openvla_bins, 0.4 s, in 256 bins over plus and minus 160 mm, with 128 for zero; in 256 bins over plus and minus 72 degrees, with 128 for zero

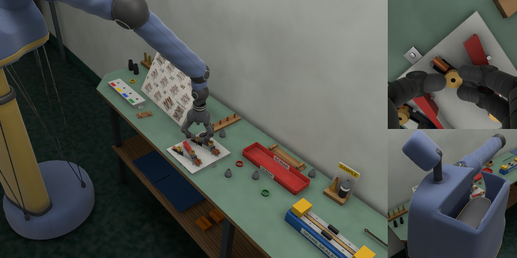R 17 46 1743, -4 78 63, 100 8 -4, 14, tips 0 -19 158, 15 16 161, -15 17 160. Base. Camera 1163, 2 -78 -63

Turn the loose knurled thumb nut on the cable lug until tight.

128 128 128 127 159 152 19 128 126 129 128 131 129 128 130 129 128 128 128
